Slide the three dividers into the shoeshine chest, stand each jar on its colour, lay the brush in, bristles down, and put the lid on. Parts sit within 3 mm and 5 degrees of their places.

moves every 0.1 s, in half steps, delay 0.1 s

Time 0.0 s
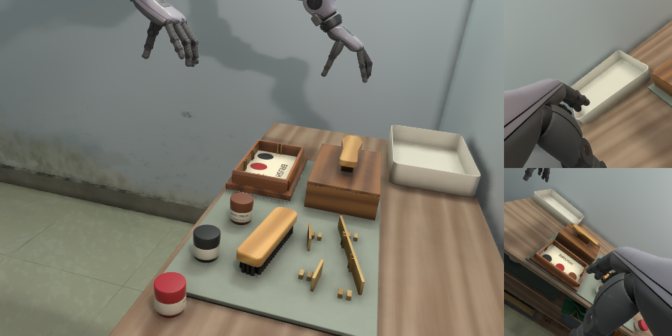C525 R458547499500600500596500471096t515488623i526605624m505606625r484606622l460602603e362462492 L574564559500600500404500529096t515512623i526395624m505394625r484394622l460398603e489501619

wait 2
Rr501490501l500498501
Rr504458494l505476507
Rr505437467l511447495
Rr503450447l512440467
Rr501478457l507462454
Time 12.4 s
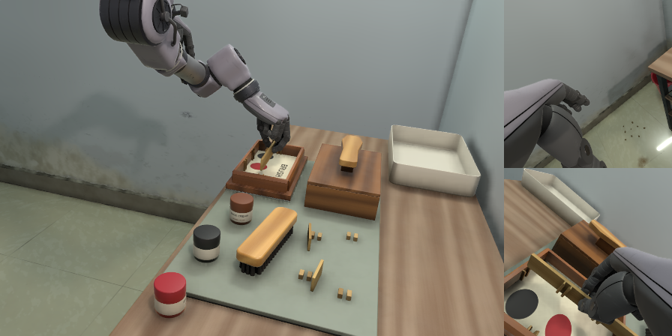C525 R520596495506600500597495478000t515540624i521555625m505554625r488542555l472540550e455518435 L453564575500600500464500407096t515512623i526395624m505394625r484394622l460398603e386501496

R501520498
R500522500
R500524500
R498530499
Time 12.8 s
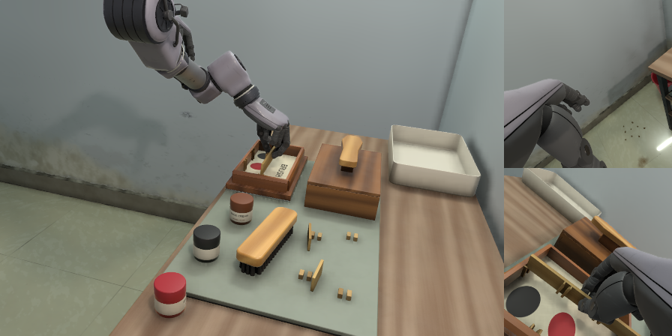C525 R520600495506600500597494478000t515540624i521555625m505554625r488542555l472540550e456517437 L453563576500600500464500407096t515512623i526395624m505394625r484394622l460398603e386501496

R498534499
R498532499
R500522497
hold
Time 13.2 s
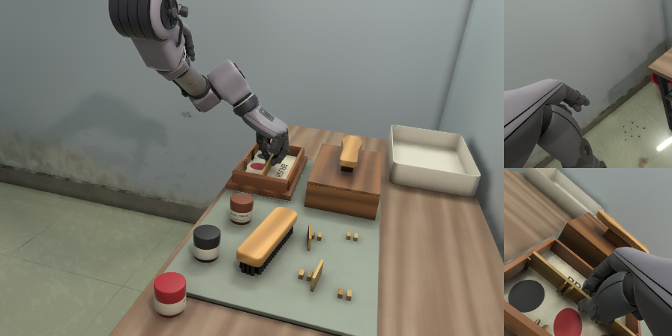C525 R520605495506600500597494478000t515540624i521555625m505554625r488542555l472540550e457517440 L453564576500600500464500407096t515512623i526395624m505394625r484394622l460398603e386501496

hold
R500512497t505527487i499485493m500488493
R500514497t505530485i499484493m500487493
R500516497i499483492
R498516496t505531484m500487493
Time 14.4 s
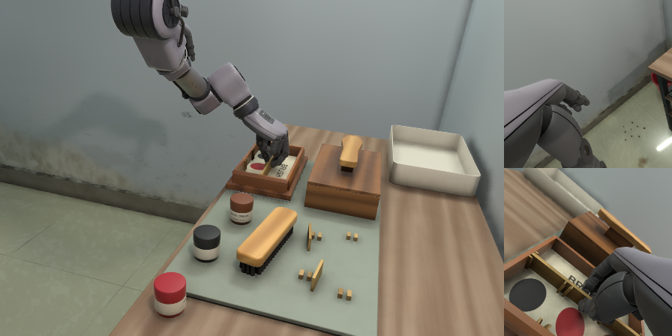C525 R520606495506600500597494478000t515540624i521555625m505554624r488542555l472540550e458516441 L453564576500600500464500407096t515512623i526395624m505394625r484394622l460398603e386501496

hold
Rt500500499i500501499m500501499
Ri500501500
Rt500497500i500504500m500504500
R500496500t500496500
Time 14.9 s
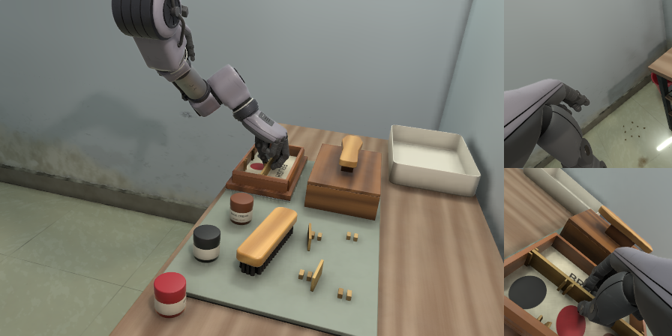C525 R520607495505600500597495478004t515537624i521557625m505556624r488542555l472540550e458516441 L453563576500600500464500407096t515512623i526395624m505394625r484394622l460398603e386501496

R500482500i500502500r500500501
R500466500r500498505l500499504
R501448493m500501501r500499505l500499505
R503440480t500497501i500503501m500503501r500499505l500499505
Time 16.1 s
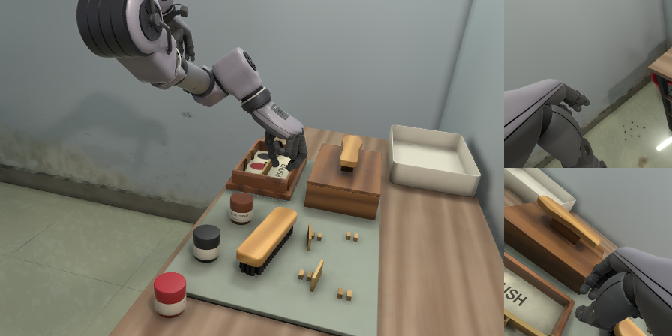C525 R525593462504600500596496473017t515531625i522563626m505563625r489540566l473538559e457517404 L453564575500600500464500407096t515512623i526395624m505394625r484394622l460398603e386501496

R516506388
R515508390499504502500
R515508393499504502500
R515508393500506500500
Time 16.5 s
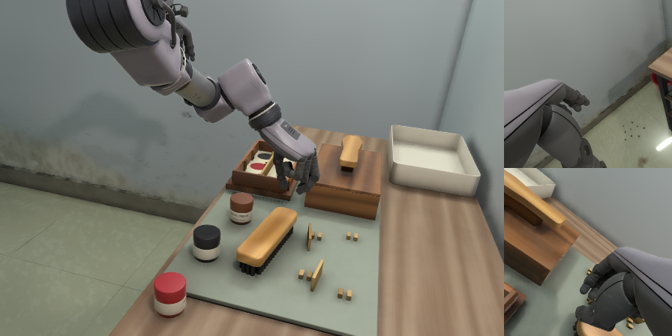C525 R528595439502600500595498470017t515531625i522563626m505563625r489540566l473538559e461511385 L453564575500600500464500407096t515512623i526395624m505394625r484394622l460398603e386501496

R515508390500506500500
R514510394500504503500
R516514395500504503500
R516516395499504502500
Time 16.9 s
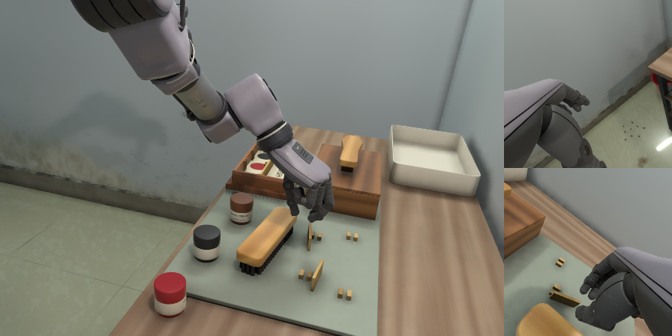C525 R531597417501600501594499466017t515531625i522563626m505563625r489540566l473538559e466502371 L453564576500600500464500407096t515512623i526395624m505394625r484394622l460398603e386501496

R512518413500504500500
R510520429500504500500
R505520451
R503516467499502502500
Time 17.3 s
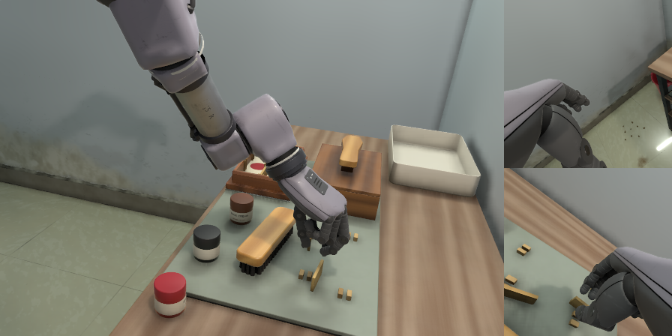C525 R533600398501600501593500464017t515531625i522563626m505563625r489540566l473538559e470495364 L453564575500600500464500407096t515512623i526395624m505394625r484394622l460398603e386501496

R502510484
hold
R500500500
hold
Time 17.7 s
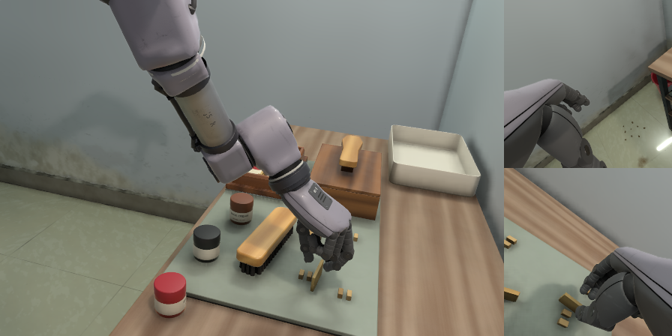C525 R534603393500600500593500463017t515531625i522563626m505563625r489540566l473538559e470495364 L453564576500600500464500407096t515512623i526395624m505394625r484394622l460398603e386501496

R500502500
R502514501
R500528503t500503500i500497500m500499501
R500534503t500506500i499494500m500496501
R500530500t500506500m500495500
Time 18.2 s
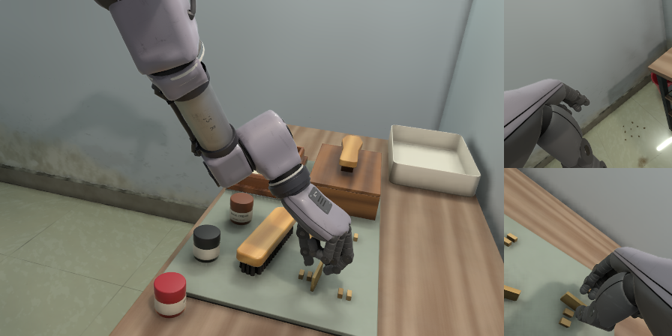C525 R534605394500600500593500463017t515531625i522562626m505563625r489540566l473538559e469497367 L453564575500600500464500407096t515512623i526395624m505394625r484394622l460398603e386501496

R501516498t500506499i499494499m500494499
R498506499t500506500i499494500m500494500
Rt500505500i499495500m500495500
Rt501499500i500500499m500497500
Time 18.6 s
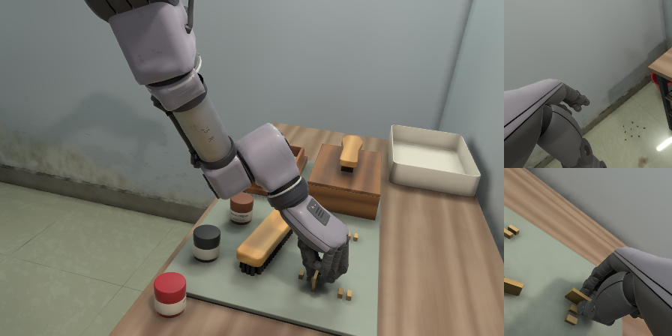C525 R534609393500600500593500463003t514538625i521556626m505557626r489540566l473538559e468500370 L453564575500600500464500407096t515512623i526395624m505394625r484394622l460398603e386501496

Rt502508497i500495498m500496498r500500499
R500500500t502517493i499491496m500493496r500500497l500500497
R502488501t503523490i499488495m500491494
R502474501m500492495r500500497
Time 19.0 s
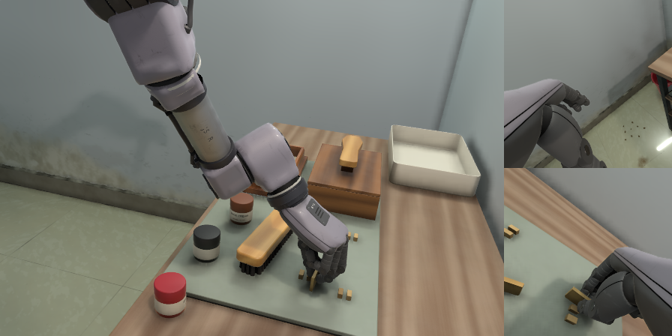C525 R534609394500600500593500463000t515539624i521555626m505554625r489540565l473538559e468500370 L453564575500600500464500407096t515512623i526395624m505394625r484394622l460398603e386501496

R500458500i499488495m500491495r500500497l500500498
R498450499l500500498
R501454498t502520492r500500497l500500498
R500464500
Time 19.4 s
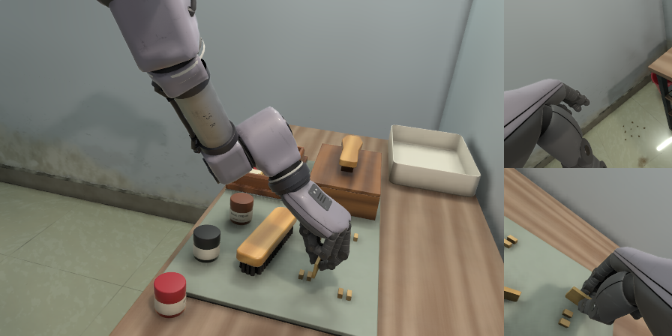C525 R534602394500600500593500463000t515540624i521555625m505554625r489540561l473538555e470495364 L453564576500600500464500407096t515512623i526395624m505394625r484394622l460398603e386501496

R499482502r500501497l500501498
hold
R500500500
Rr500501498l500501498
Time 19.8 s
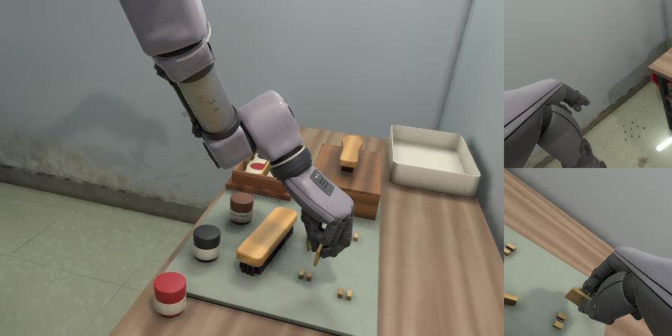C525 R534597394500600500593500463000t514540624i521554625m505554625r488541558l473539553e472491361 L453564576500600500464500407096t515512623i526395624m505394625r484394622l460398603e386501496

hold
hold
R499498514500494500500
R495494532500486500500
R491492554501476498500
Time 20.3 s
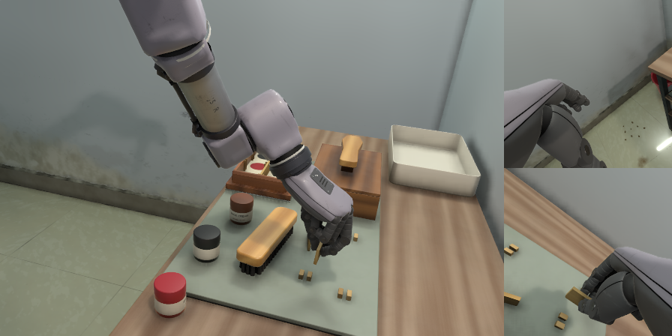C525 R534597395500600500594500466000t514540624i521554625m505554625r488542556l472540551e472491361 L453564575500600500464500407096t515512623i526395624m505394625r484394622l460398603e386501496

R487492569501470498500
R486492583501466498500
R485492590501462498500
R485494590501462498500
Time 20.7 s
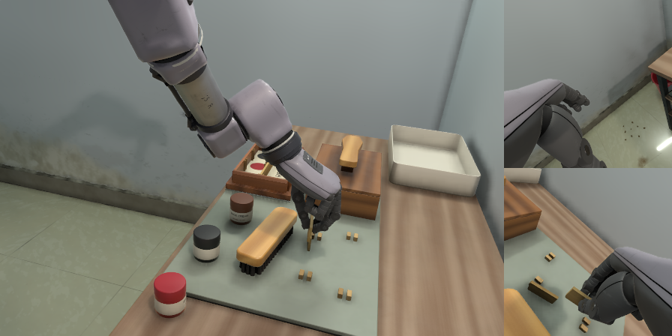C525 R531595410501600501599499487000t514540624i521554625m505554625r488542556l472540551e469494363 L453564575500600500464500407096t515512623i526395624m505394625r484394622l460398603e386501496

R485496587500462500500
R485496587500462500500
R485494590501462498500
R484494589503462500500
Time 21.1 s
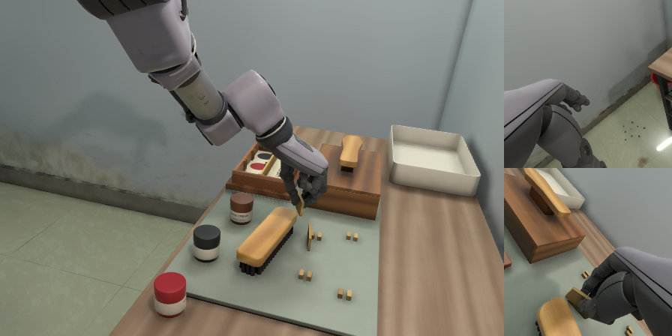C525 R528594429501600501599498515000t514540624i521554625m505554625r488542556l472540551e467499368 L453564576500600500464500407096t515512623i526395624m505394625r484394622l460398603e386501496

R485496590503462500500
R485496590503462500500
R485496590501462498500
R485496590501462498500
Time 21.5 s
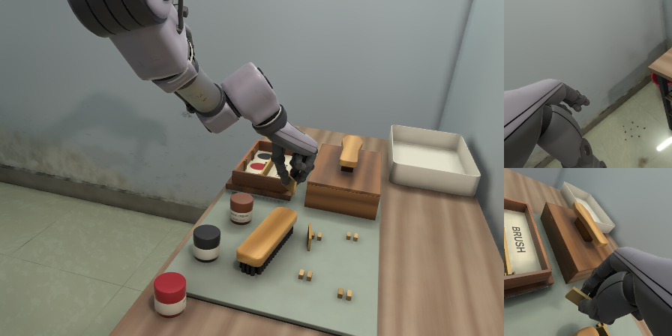C525 R525593448502600503591497541000t514540624i521554625m505554625r488542556l472540551e465505375 L453564576500600500464500407096t515512623i526395624m505394625r484394622l460398603e386501496

R485496590503460500500
R485496587502462501500
R486496586500462500500
R484496592501460498500
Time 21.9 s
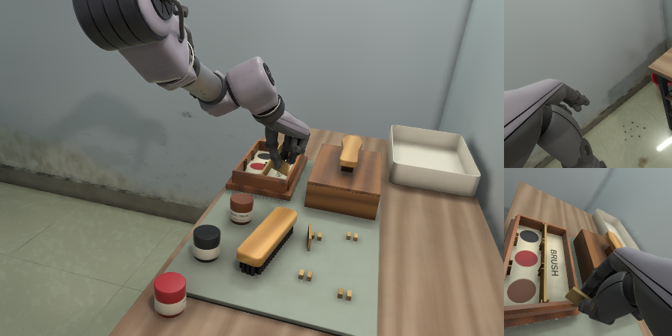C525 R522592466501600504577497564000t514540624i521554625m505554625r488542556l472540551e463510385 L453564575500600500464500407096t515512623i526395624m505394625r484394622l460398603e386501496

R485498587503462500500
R487498589503462500500
R488500587500462500500
R486504586500462500500
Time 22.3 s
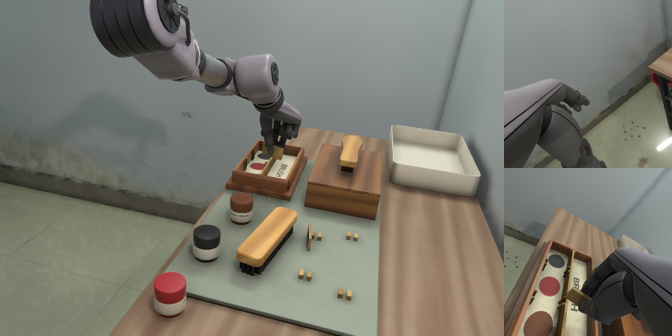C525 R519592485501600506556495583000t514540624i521554625m505554625r488542556l472540551e464515397 L453564576500600500464500407096t515512623i526395624m505394625r484394622l460398603e386501496

R484508582502462501500
R489510570502468501500
R492512555500472500500
R495512539501480498500
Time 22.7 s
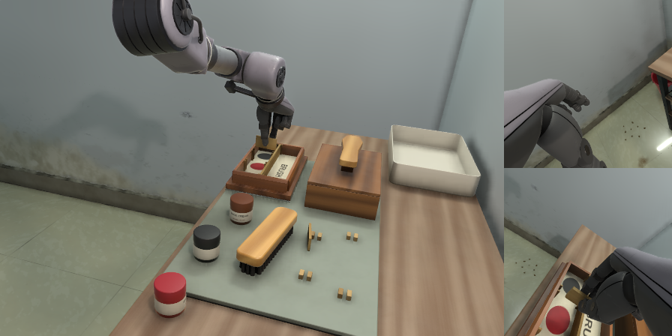C525 R516594501499600506534495594000t514540624i521554625m505554625r488542556l472540551e466517412 L453564576500600500464500407096t515512623i526395624m505394625r484394622l460398603e386501496

R496512525501486498500
R497508510
hold
hold
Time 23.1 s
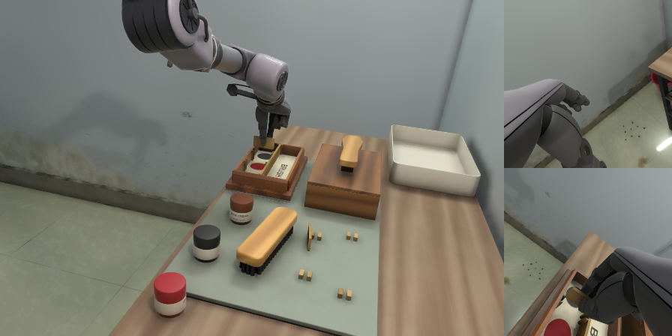C525 R515596505499600506526494596000t514540624i521554625m505554625r488542556l472540551e468517419 L453564575500600500464500407096t515512623i526395624m505394625r484394622l460398603e386501496

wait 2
R500506500
R498514499
R498520499
R501524498
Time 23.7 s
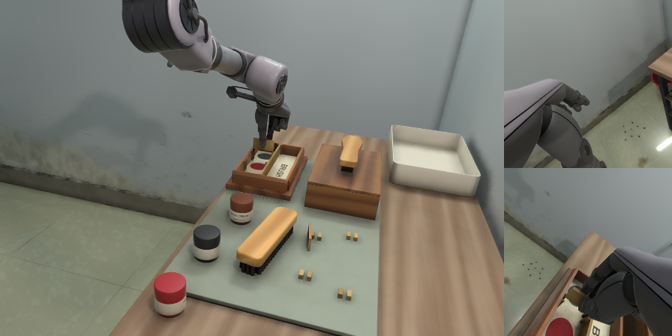C525 R515598505499600506526494596000t514540624i521554625m505554625r488542556l472540551e468517419 L453564576500600500464500407096t515512623i526395624m505394625r484394622l460398603e386501496

R503526500
R500528500
R498530499i499487495m500492496r500501500l500501500
R498526499
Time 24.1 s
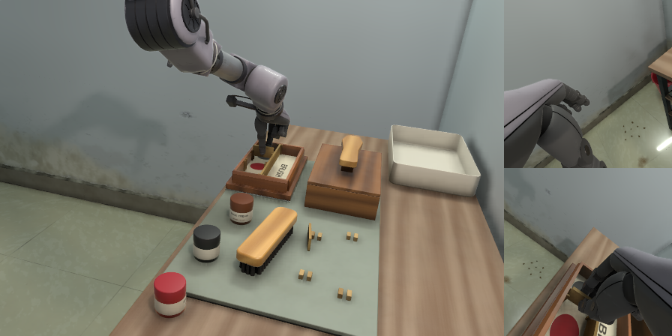C525 R515603505499600506526494596000t514540624i521554625m505554625r488542556l472540551e468517422 L453564576500600500464500407096t515512623i526395624m505394625r484394622l460398603e386501496

R498518499
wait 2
R501502498t502516494i499490496m500494497
R501500498t501505498i500497499m500498499
Rt500499500i500501500m500501500
hold
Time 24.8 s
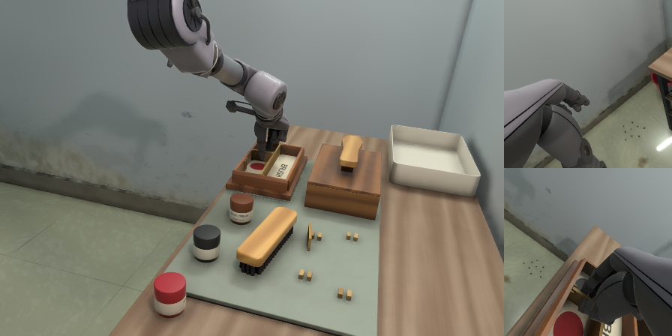C525 R515605505499600506526494596000t514539624i521554626m505555625r488543556l472540551e469517424 L453564576500600500464500407096t515512623i526395624m505394625r484394622l460398603e386501496

Rt500499500i500501500m500501500
hold
Rt500497500i500503500m500503500
Rt500496500i501506499m500505500r500499503l500499502
Rt500496500i500505499r500498506l501498505
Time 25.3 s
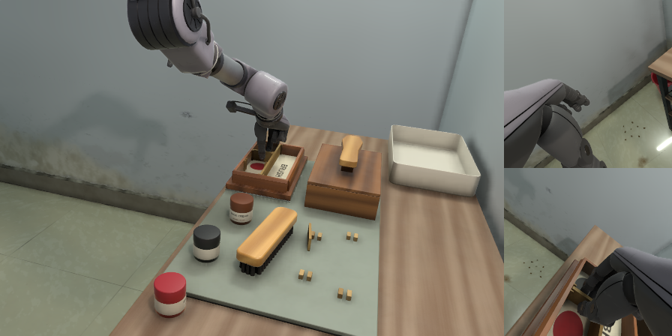C525 R516605505499600506526494596007t514536624i521558626m505558625r488543556l472540551e469517424 L453564576500600500464500407096t515512623i526395624m505394625r484394622l460398603e386501496

Ri500502500m500502500r500497507l501498506
R499492502r500499505l500498505
R499474502r500500504l500499504
R501460493500506500500
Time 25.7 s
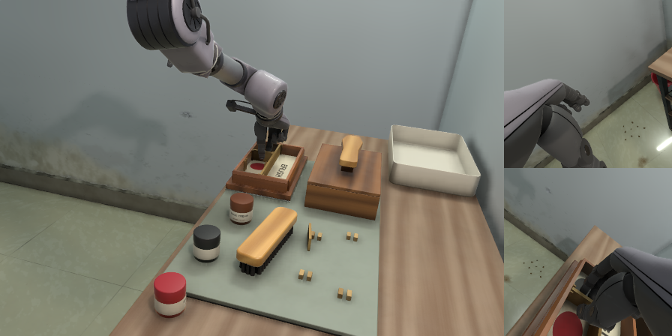C525 R515604505499600506526494596013t514533624i522561625m505561625r489540563l473538558e468517424 L453564576500600500464500407096t515512623i526395624m505394625r484394622l460398603e386501496

R504454478500518500500r500500502
R509460459499530502500t501499500
R513472441499538502500
R517482430500540500500
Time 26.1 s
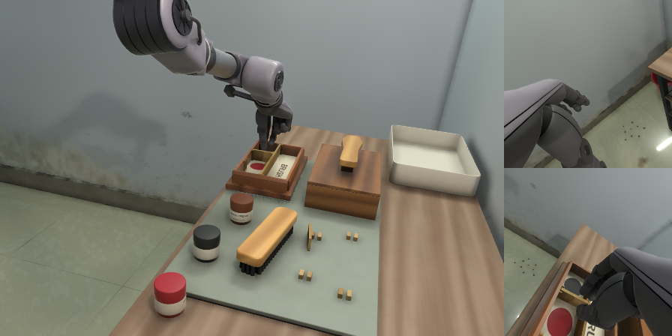C525 R517595500499600506540495591013t515533624i522561625m505561625r489540566l473537559e466517415 L453564575500600500464500407096t515512623i526395624m505394625r484394622l460398603e386501496

R517490420498540499500
R518494415497538500500
R520498409497540500500
R521500408498540499500
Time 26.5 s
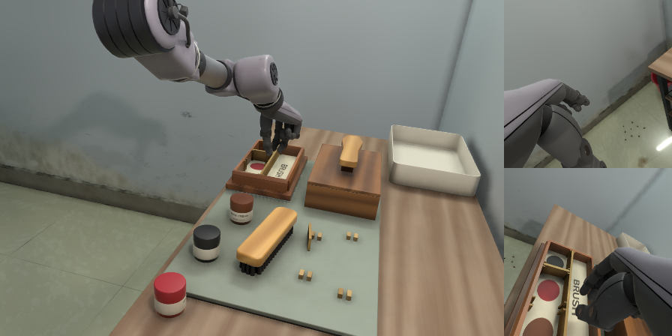C525 R521593483501600505565496576014t515532624i522561625m505561625r489540566l473537559e463516401 L453563576500600500464500407096t515512623i526395624m505394625r484394622l460398603e386501496

R520504409500538500500
R520504409499538502500
R521502408499540502500
R521502408497540500500
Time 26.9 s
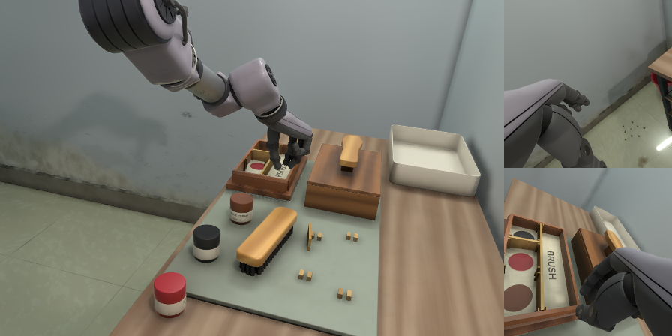C525 R525594463501600503583497555014t515532624i522561625m505561625r489540566l473537559e464512388 L453564575500600500464500407096t515512623i526395624m505394625r484394622l460398603e386501496

R520504409499540502500
R520506409499540502500
R519510411499540502500
R519514414497540500500
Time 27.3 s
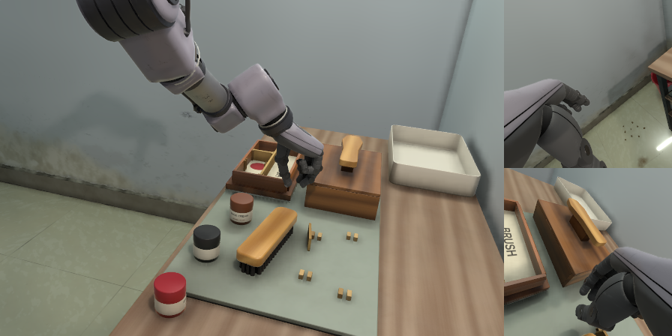C525 R529594444501600502595498530014t515532624i522561625m505561625r489540566l473537559e466506378 L453564575500600500464500407096t515512623i526395624m505394625r484394622l460398603e386501496

R520518416497540500500
R518520425499536502500
R515524438499530502500
R511526453500524500500
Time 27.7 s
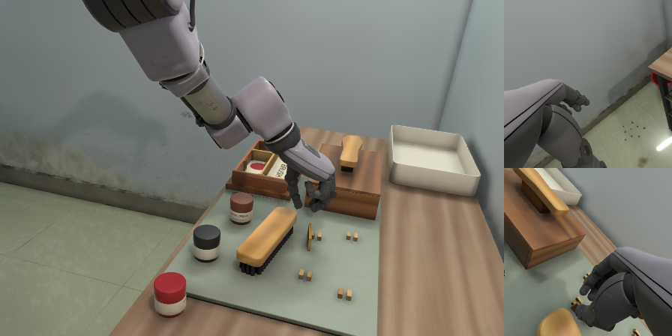C525 R533598427500600501600500503014t515532624i522561625m505561625r489540566l473537559e468503373 L453564575500600500464500407096t515512623i526395624m505394625r484394622l460398603e386501496

R508524471500518500500
R502516484500510500500
hold
R498502499
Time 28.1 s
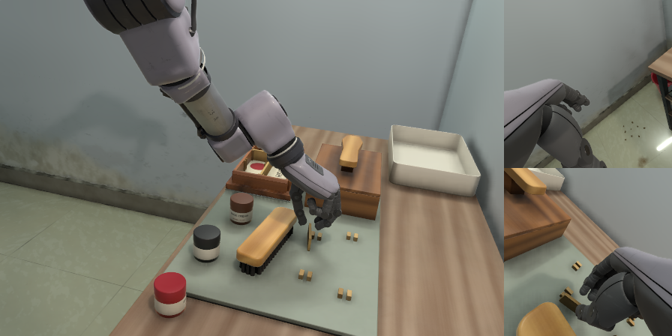C525 R534602422500600501600500492014t515532624i522561625m505561625r489540566l473537559e468503374 L453564576500600500464500407096t515512623i526395624m505394625r484394622l460398603e386501496

hold
hold
R502516501499502502500
R504530501497502500500t500501500i500498500m500499500
R502536501t500504500i499495500m500495500
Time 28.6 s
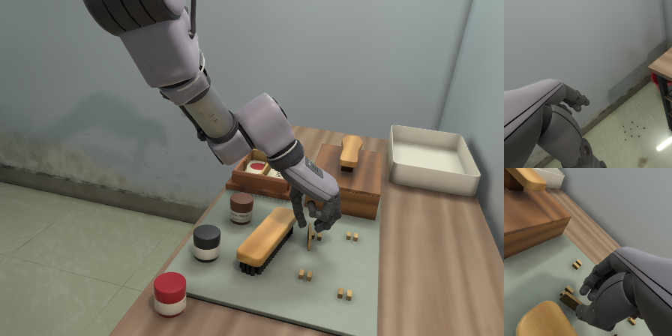C525 R535605422500600500600500491014t515532624i522561625m505561625r489540566l473537559e468504375 L453564575500600500464500407096t515512623i526395624m505394625r484394622l460398603e386501496

R500530500i499494500
R500518500t500504500i499494500m500495500
Rt500504500i499494500m500495500
Rt500504500m500495500
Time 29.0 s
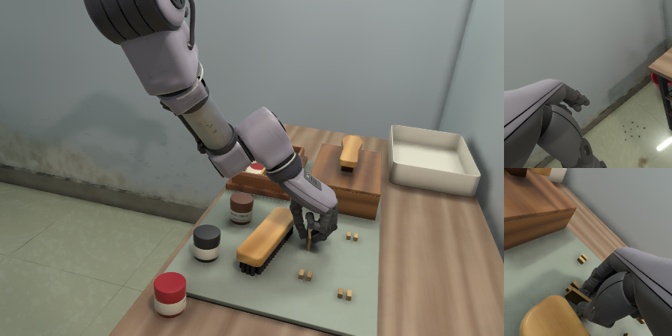C525 R535610422500600500600500491004t515536624i521555626m505555625r489540566l473537559e467507381 L453564576500600500464500407096t515512623i526395624m505394625r484394622l460398603e386501496

Rt500503499i500496498m500499499
Rt501511496i499493497m500496497r500500498l500500498
R500498500t502519492i499490495m500493495r500500497
R500488500t503521491i499489495m500491495l500500497
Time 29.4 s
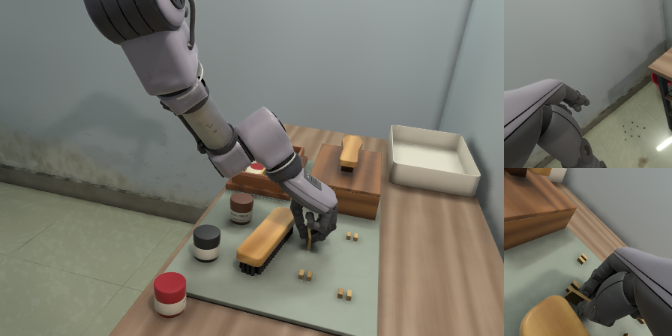C525 R535610422500600500600500491001t515538624i521553626m505554625r489540565l473537558e467507381 L453564575500600500464500407096t515512623i526395624m505394625r484394622l460398603e386501496

R501474498i499488495r500500497
R501458498r500500497l500500498
R501450498i499487495l500500498
R500454500t502519493r500500497l500500498
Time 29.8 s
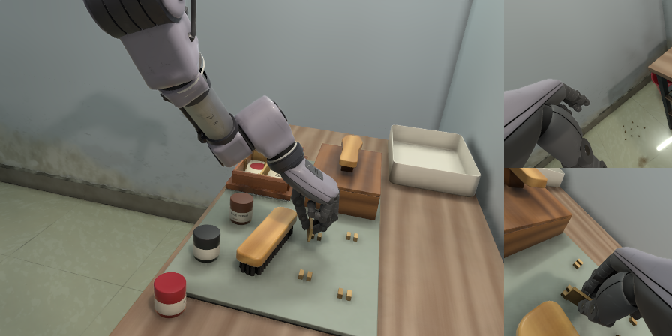C525 R535603422500600500600500491000t515539623i521553626m505553624r489540561l473537556e468505377 L453564576500600500464500407096t515512623i526395624m505394625r484394622l460398603e386501496

R500464500
R500480500r500501497l500501498
hold
hold
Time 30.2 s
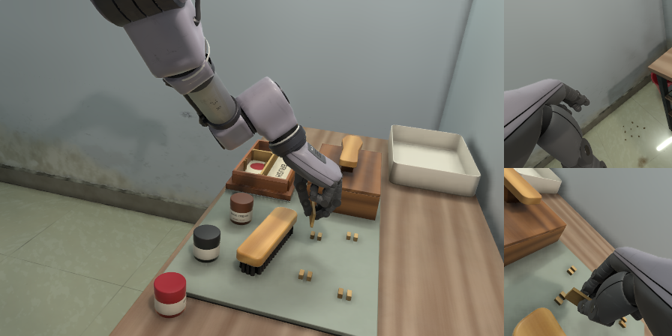C525 R535597422500600500600500491000t515539624i521553626m505553624r488541558l473538553e470501371 L453564575500600500464500407096t515512623i526395624m505394625r484394622l460398603e386501496

Rr500501499l500501498
R499500502
R497498510500494500500
R493496522500488500500
R486494537500478500500
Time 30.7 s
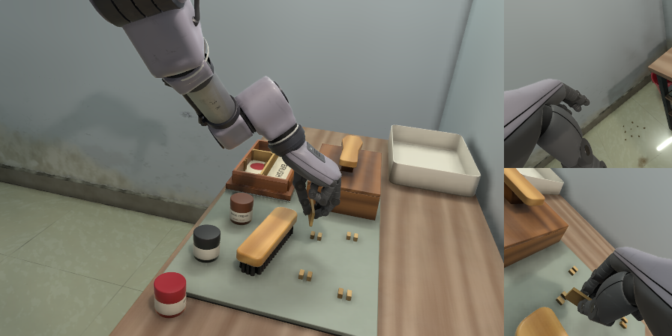C525 R534597423500600500600500494000t515539624i521553626m505553624r488542556l472539551e470501371 L453564575500600500464500407096t515512623i526395624m505394625r484394622l460398603e386501496

R479492552500470500500
R478492561501464498500
R478492564501464498500
R476492563501464498500
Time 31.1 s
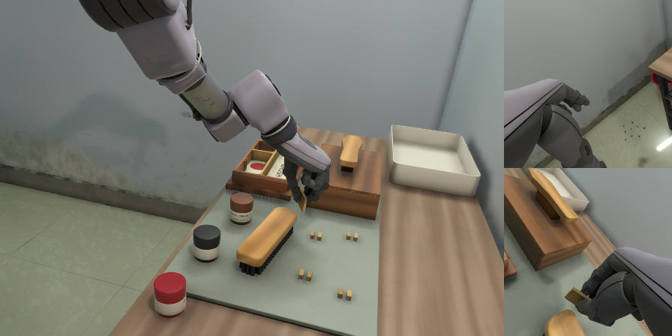C525 R530595434501600500599499516000t515539624i521553626m505553624r488542556l472539551e467502373 L453564576500600500464500407096t515512623i526395624m505394625r484394622l460398603e386501496

R475494564501464498500
R476494563503464500500
R477494566503462500500
R478494564503462500500t503520492m500492497r500501499l500501500
